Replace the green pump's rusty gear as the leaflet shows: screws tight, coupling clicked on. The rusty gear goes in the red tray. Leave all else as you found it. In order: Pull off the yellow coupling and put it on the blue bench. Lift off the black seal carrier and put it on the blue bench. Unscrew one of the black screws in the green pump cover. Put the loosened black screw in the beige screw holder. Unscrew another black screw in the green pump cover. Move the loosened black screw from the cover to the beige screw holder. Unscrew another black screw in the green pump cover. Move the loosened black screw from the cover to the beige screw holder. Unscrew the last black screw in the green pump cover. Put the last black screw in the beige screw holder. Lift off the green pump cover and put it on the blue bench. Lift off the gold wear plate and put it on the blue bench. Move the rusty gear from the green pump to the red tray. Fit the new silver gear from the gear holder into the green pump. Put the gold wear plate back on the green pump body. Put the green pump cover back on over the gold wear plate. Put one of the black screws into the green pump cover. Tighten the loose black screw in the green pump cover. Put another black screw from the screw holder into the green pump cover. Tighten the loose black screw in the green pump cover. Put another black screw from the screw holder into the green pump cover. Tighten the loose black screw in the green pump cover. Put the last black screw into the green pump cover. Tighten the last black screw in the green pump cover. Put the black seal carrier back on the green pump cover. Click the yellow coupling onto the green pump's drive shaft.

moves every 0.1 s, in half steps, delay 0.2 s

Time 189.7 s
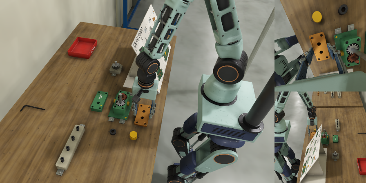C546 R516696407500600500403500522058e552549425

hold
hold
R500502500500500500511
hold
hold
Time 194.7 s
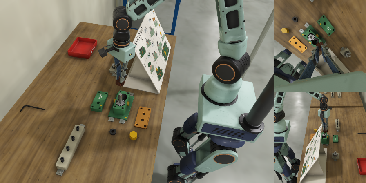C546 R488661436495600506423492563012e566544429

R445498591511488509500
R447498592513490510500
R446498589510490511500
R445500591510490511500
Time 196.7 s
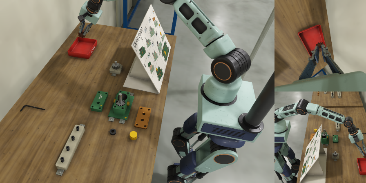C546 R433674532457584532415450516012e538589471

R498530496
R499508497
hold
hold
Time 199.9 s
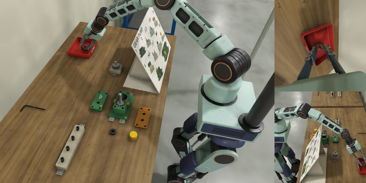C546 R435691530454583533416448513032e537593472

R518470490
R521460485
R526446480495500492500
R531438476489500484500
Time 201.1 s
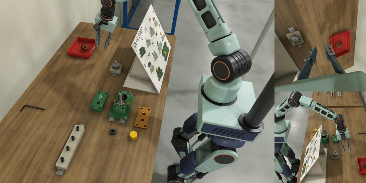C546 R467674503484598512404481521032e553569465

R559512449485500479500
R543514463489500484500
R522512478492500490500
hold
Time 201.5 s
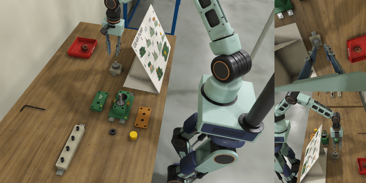C546 R480676491498600501403498523032e555566464

hold
hold
R502512497500512500494
R503524495500526500500
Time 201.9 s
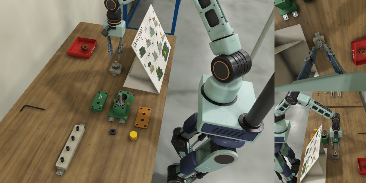C546 R481677490500600500403500524032e554566464

R503530495500534500500
R502534497500534500500
R499540497500520500500
R501542498
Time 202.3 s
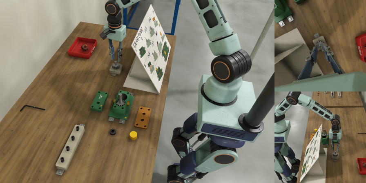C546 R481683490500600500410500544026e552567463

R500528500
hold
hold
hold
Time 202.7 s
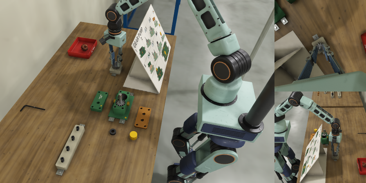C546 R481689489500600500412500547026e550570464

R500500500500500500474
hold
hold
hold
hold
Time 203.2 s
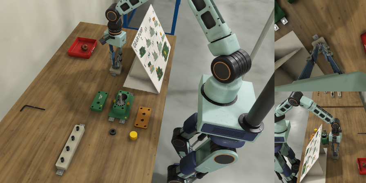C546 R481689489500600500412500547013e550570464

hold
R501496498
R500478500
R501454498
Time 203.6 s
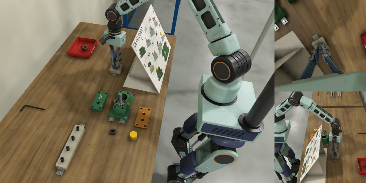C546 R481689489500600500412500547012e550570464

R500428496500504500500
R498410487500508500500
R496408465500508500500e524462468
R495420443501508498500
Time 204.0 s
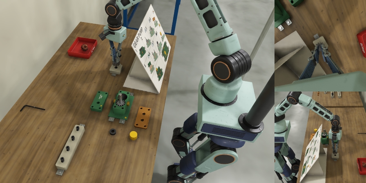C546 R481677489500600500412500548012e554563460

R490448419499510497500
R489476402498510499500
R492492397500508500500
R500498395500508500500
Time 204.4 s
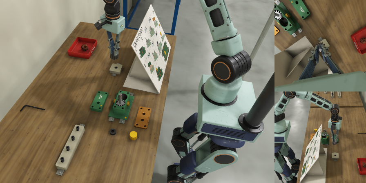C546 R480663474500600500416500554012e556556450

R515500397498510499500
R529500401497510501500
R542502404497508501500
R549510408498508499500
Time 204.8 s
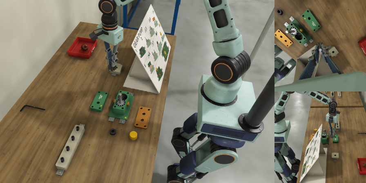C546 R481662451500600501420500560012e559550440

R545532417498510499500
R537552431498508499500
R524560456498506499500
R513560478498506499500
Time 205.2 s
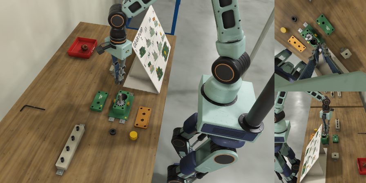C546 R491669430500600500425500566012e562547432

R504540493
R500516500
R500502500
hold
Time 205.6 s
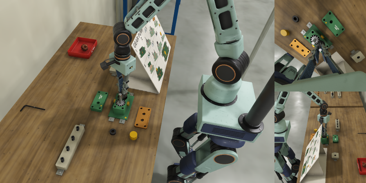C546 R493678427500600499427501568012e557549433

hold
R500500500
R502504501
R502508501
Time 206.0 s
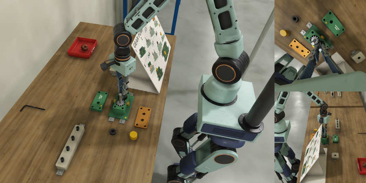C546 R493679427500600500427500568012e557549433

R499510502
R499510502
R500510500
R501510498
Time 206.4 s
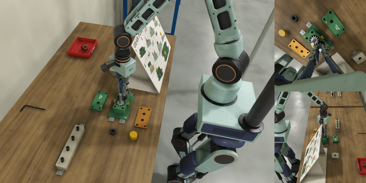C546 R493681428500600500427500568012e556550434

R501510498
R500510500
R500510500
R503510499
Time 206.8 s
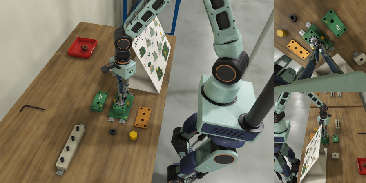C546 R493684428500600500427500568012e554550434

R503510499
R503506499
hold
hold
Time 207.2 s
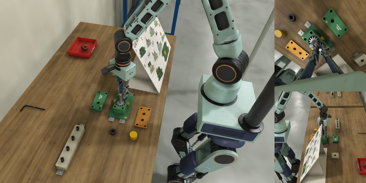C546 R493685428500600500427500568012e553551434

R503500499501500498540
R503500499501500498540
R502500501500500500540
R500500500500500500540
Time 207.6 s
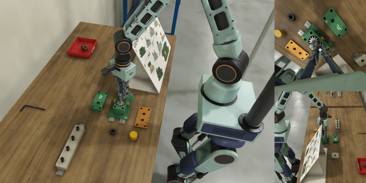C546 R493686428500600500427500568021e553551434

R500500500500500500537
hold
hold
hold
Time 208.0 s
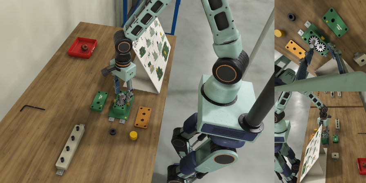C546 R493686428500600500427500568071e553551434

R498498499
R500482500
R500460500
R500444500
R501436498
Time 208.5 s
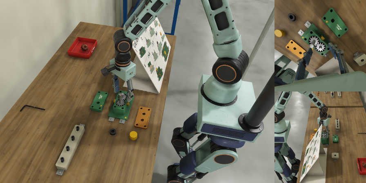C546 R493681428500600500427500568071e555550433

R521446485500490500500
R546460462501478498500
R564478445501472498500
R569494439498470499500
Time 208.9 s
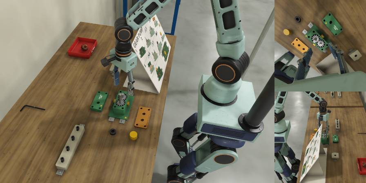C546 R496670425499600500423499564071e566544427

R570516442498468499500
R565536446499468497500
R546558458499470497500e479506511
R527574474498472499500e447516534
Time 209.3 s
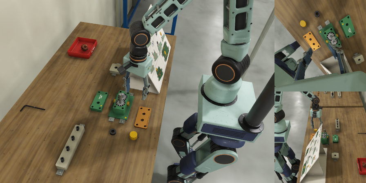C546 R513672411500600500409500542071e574541420

R513572489498476499500
R506558494500480500500
R502532497499490502500
hold
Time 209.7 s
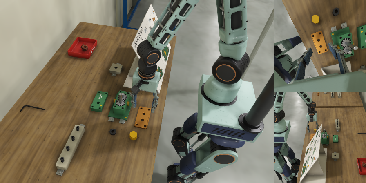C546 R516686407500600500403500526071e562545425

R502500501500500500500
R500500500
hold
R500518500
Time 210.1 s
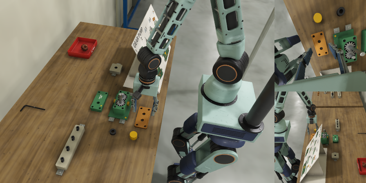C546 R517689407500600500403500523071e561545426

R500540500
R500544500
R501534498
R503518499
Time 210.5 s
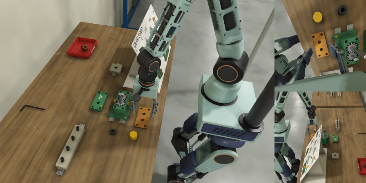C546 R516695407500600500403500523071e554548427

R502506501
hold
hold
R498500499500500500460
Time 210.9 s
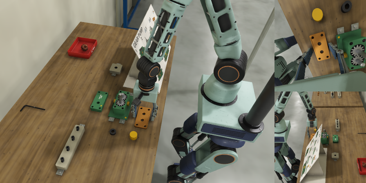C546 R517698407500600500403500523071e552550426

R500500500500500500460
R500500500500500500460
R500500500500500500460
R501500498500500500490
R500500500500500500490
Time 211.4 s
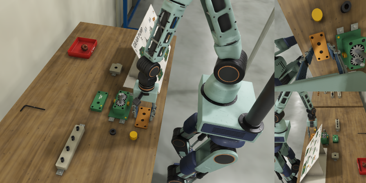C546 R517698407500600500403500523058e552550426

R500500500500500500490
R500492500
R500480500
R496448502
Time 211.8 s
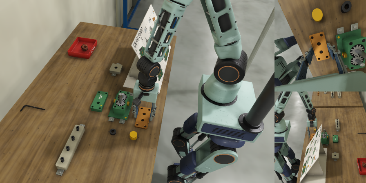C546 R517697407500600500403500523058e553549426

R494410506
R487394511
R476396516
R456412527
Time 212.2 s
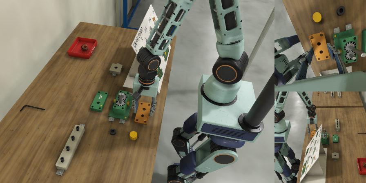C546 R515681408499600500403499523058e568542424

R437432539
R422462549
R417488553
R429508544
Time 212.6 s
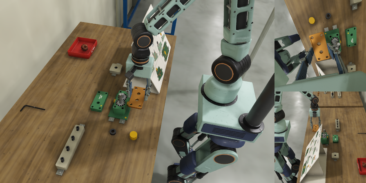C546 R503666416500600499403501523058e571542426

R452516529
R477512514
hold
R500496500502500501500
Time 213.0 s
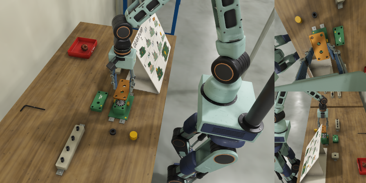C546 R492669423501600499403501523058e562547433

R500496500
hold
R500502500
R500506500
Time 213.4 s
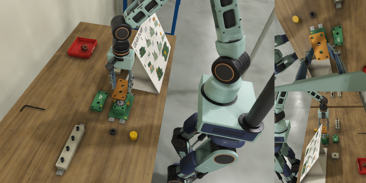C546 R492669423500600500403500523058e562547433

R500510500
R502510501
R502516501
R502526501
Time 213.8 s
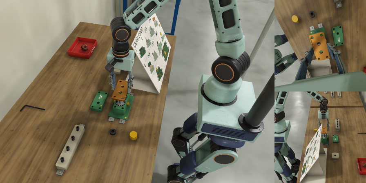C546 R492671423500600500403500523058e560547434

R500530500
R500530500
R500530500
R500530500
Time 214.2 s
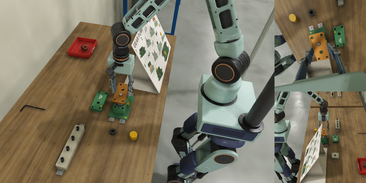C546 R492677423500600500403500523058e556550436

R502528501
R503522499
R503512499
hold
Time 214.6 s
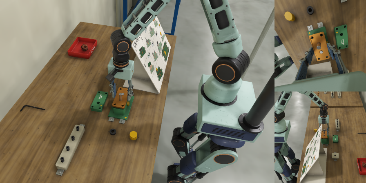C546 R492685424500600500403500523058e552552437

hold
R500500500500500500511
hold
hold
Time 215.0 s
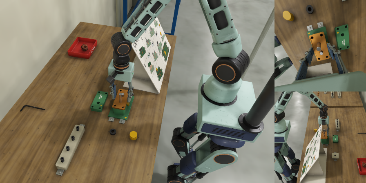C546 R492685424500600500403500523058e552553437

R500500500
R500492500
R500472500
R500450500
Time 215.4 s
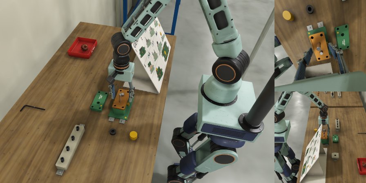C546 R492685424500600500403500523069e552552437

R500440500
R486440503
R452454511e492508514
R417474518
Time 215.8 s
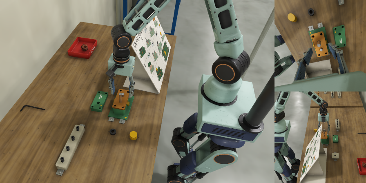C546 R491674424500600500403499523069e559548434

R400494522
R405520518
R428554515
R452574511
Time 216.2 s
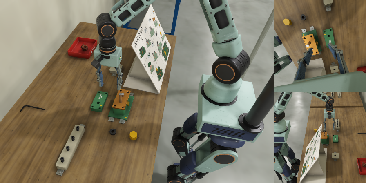C546 R471671428501600500403501523069e546557440

R476570504
R493550500
R500526500
hold
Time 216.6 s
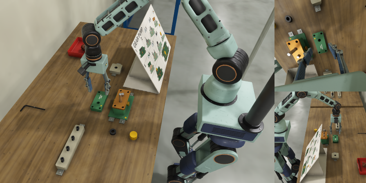C546 R465685429501600500403501523069e536566443

hold
hold
R501526498
R501552498
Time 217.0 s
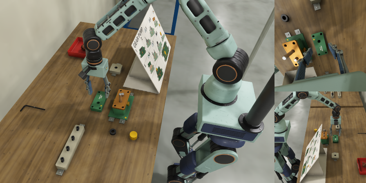C546 R465686429500600500403500523069e536566443

R501554498
R500540500
R500520500
hold
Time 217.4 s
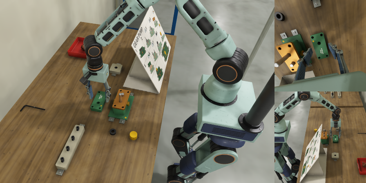C546 R465695429500600500403500523069e532571443

hold
hold
R500500500500500500460
R500500500500500500460
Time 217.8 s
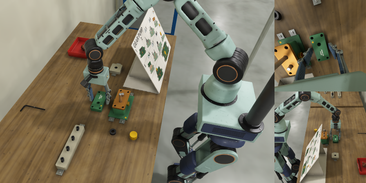C546 R465697429500600500403500523069e532571443

R500500500500500500460
R500500500500500500460
R503500499500500500490
R502500501500500500490
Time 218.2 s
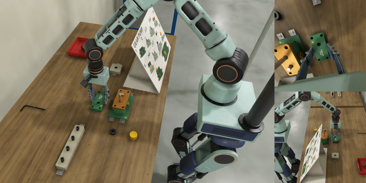C546 R465697429500600500403500523053e532571443

R502496501500500500490
R500486500
R501458498
R501420498
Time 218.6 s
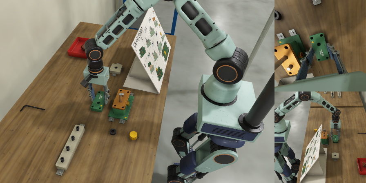C546 R465696429500600500403500523053e532571443

R510390499
R520386498
R537400492
R559420487
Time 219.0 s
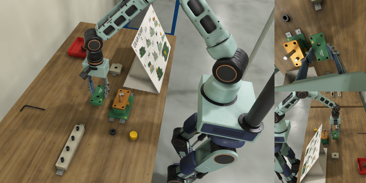C546 R466679429500600500403500523053e542561441

R580446483
R590476482
R580500483
R557512487
